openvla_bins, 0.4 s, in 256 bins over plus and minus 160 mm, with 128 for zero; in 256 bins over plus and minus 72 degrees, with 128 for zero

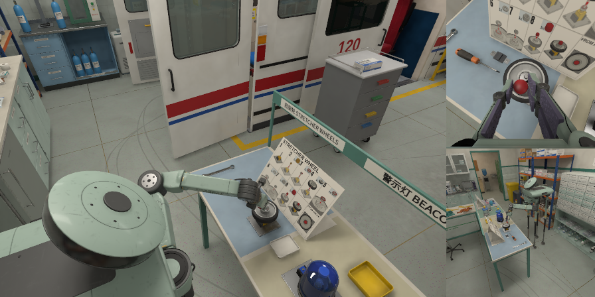R 166 241 1199, 31 36 88, 83 34 -43, 27. Base. Camera 1102, -1 -78 -62

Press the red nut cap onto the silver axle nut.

135 130 124 128 130 129 33 128 128 128
